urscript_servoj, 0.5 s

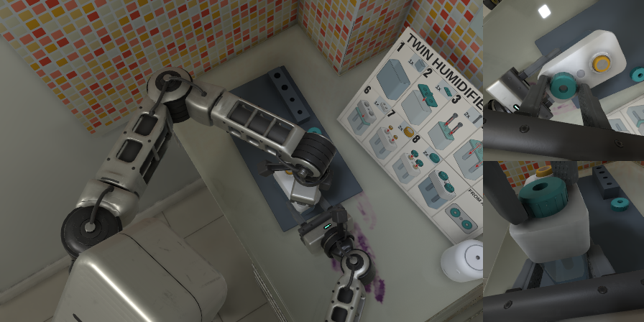R joints 46 -8 -57 50 -80 55 -79, 437 225 61, -17 91 -38, 98 18 0, 51. L joints 77 51 -76 105 -97 95 -164, 437 225 146, 0 0 -100, 59 81 0, 44. Torso joints 471. Base. Camera 258 -7 1108, 8 34 -94, 93 -36 -5
servoj([0.8058, -0.1355, -1.0006, 0.8793, -1.4016, 0.9534, -1.3867]) # right
rq_move(136) # right
servoj([1.3355, 0.8931, -1.3328, 1.8363, -1.6983, 1.6574, -2.8564]) # left
rq_move(153) # left
set_torso([0.471])
set_base([0.000, 0.000, 0.0000])

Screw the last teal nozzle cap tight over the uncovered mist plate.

servoj([0.8064, -0.1361, -1.0000, 0.8774, -1.4005, 0.9558, -1.3888]) # right
rq_move(159) # right
servoj([1.3328, 0.8915, -1.3160, 1.8373, -1.6970, 1.6720, -2.5715]) # left
set_base([0.000, 0.000, 0.0002])
